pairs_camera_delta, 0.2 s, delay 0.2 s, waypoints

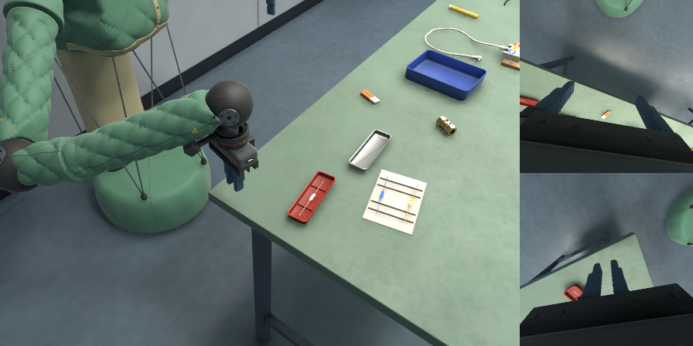R -54 19 926, 0 70 72, -61 -56 55, 18. L 58 -458 1127, 1 70 72, 47 -63 61, 110. Camera 751, -1 -70 -71

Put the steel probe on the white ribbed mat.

R: position x=+95 y=-4 z=+3 rotation rx=-0.4 ry=-7.5 rz=-8.2 | L: position x=+0 y=+0 z=-1 rotation rx=-0.1 ry=+0.0 rz=+0.0
